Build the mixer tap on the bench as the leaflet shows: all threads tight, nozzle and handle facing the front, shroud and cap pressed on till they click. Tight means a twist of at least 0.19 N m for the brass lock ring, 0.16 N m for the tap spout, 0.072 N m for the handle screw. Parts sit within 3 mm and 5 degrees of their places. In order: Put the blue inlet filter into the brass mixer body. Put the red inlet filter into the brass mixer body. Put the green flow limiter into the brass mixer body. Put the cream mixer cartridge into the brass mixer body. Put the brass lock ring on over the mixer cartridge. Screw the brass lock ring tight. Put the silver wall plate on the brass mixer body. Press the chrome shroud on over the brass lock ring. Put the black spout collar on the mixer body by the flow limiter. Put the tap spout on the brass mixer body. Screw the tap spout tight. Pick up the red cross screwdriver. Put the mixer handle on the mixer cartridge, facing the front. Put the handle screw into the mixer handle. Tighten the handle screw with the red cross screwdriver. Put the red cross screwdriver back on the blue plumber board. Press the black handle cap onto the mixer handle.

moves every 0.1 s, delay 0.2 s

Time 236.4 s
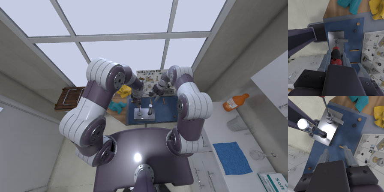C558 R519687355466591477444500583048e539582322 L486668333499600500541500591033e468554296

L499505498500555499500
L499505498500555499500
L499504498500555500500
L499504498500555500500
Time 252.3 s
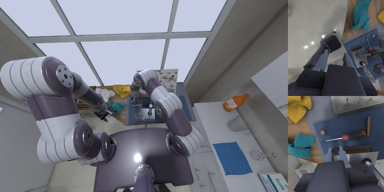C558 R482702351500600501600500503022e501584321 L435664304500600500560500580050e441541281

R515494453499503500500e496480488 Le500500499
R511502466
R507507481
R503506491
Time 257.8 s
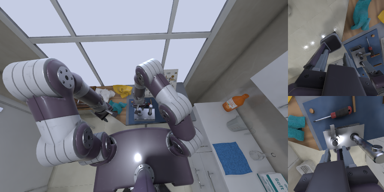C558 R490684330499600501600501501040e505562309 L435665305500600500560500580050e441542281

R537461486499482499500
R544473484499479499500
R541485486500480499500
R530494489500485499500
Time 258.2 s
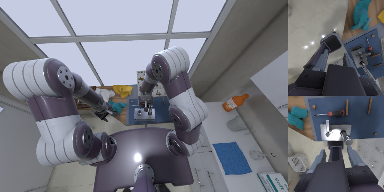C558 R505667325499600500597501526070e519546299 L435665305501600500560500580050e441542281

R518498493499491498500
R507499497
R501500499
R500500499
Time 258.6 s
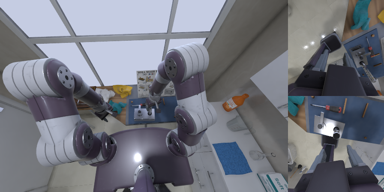C558 R513665321500600500591500541070e524544297 L435665305500600500560500580050e441542281

hold
R505498498e506502492 Le502503492
R512496497
R522493495
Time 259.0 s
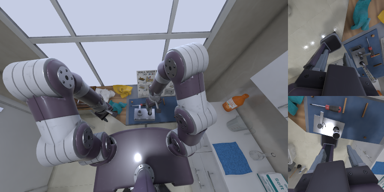C558 R514664321500600500591500541070e525543296 L435664305500600500560500580050e441541280

R532491493
R537491492e523492485
R538490492
R532491493
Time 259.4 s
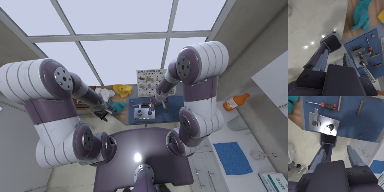C558 R526660319499600500591501541070e534539291 L435662305500600500560500580050e441541279

R522494495
R513497497
hold
hold
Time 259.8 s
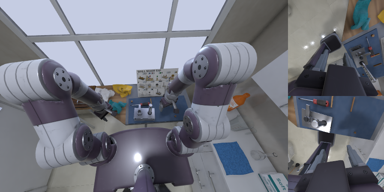C558 R536656317499600500591501540070e539537286 L435662305500600500560500580050e441540278

hold
hold
hold
R500500499
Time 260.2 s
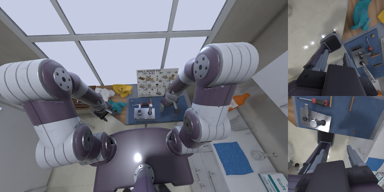C558 R537656317500600500591500540070e539537286 L435662305500600500560500580050e441540278

hold
hold
hold
hold
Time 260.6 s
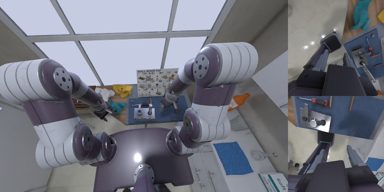C558 R537657317500600500591500540070e539537286 L435662305500600500560500580050e441540278

hold
hold
hold
hold
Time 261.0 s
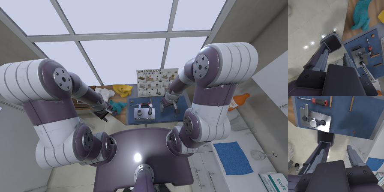C558 R537657317500600500591500540070e539537286 L435662305500600500560500580050e441540278

done
